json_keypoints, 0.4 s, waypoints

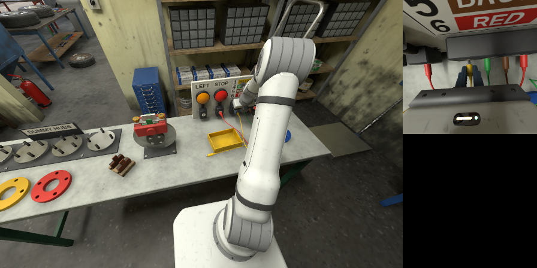R 639 -206 68, 38 1 -92, 2 -100 0, 13. Base. Head -10 49. Camera 1 136 654, 65 -12 -75, -18 -98 0
{"arm": {"points": [592.7, -206.6, 179.3, 638.3, -189.5, 68.4, 639.0, -222.2, 68.5]}, "base": [0.0, 0.0, 0.000], "head": [-0.181, 0.854]}

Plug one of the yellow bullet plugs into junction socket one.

{"arm": {"points": [608.2, -205.8, 178.7, 654.1, -195.1, 67.9, 654.5, -215.1, 67.9]}}
